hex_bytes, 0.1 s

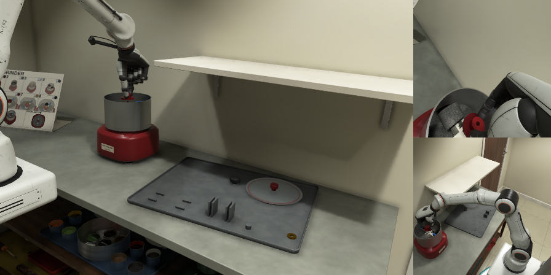R -305 290 1374, 0 100 -1, 12 1 99, 13, tips 22 42 177, 22 90 178, 10 63 89, -14 60 80, -31 59 72. Base. Camera 1355, 2 32 95, 100 -5 0

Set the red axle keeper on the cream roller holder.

7FF80181C81480F7FFFFF800800800800800800800800800800800800800800800800800800
